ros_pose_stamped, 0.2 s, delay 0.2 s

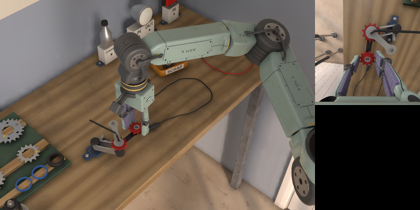R 699 -21 93, 0 0 -100, 98 -21 0, 42. Camera 361 633 940, 27 -63 -72, -92 -39 0
pose: {position: {x: 0.6986, y: -0.0207, z: 0.0931}, orientation: {x: 0.778, y: 0.628, z: 0.000, w: 0.000}}
gripper: {position: 0.0419}

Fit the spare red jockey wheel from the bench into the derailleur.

pose: {position: {x: 0.6986, y: -0.0207, z: 0.0885}, orientation: {x: 0.778, y: 0.628, z: 0.000, w: 0.000}}
gripper: {position: 0.0317}
